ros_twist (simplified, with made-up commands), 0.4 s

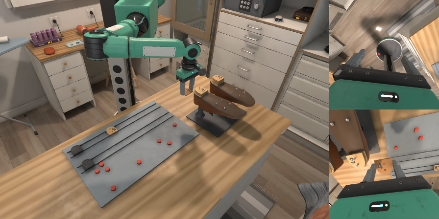R 379 -553 200, 0 -1 -100, -65 -76 1, 50. L 416 184 371, 0 0 -100, 0 -100 0, 110. Base. Camera 376 -1391 797, -9 75 -65, 99 12 0

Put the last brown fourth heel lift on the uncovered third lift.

right_twist: {linear: {x: 0.109, y: 0.135, z: 0.078}, angular: {x: 0.02, y: 0.00, z: 0.06}}
right_gripper: {position: 0.040}
left_twist: {linear: {x: 0.001, y: -0.001, z: 0.000}, angular: {x: 0.00, y: 0.00, z: 0.00}}
left_gripper: {position: 0.110}
cmd_vel: {linear: {x: 0.000, y: 0.000}, angular: {z: 0.000}}
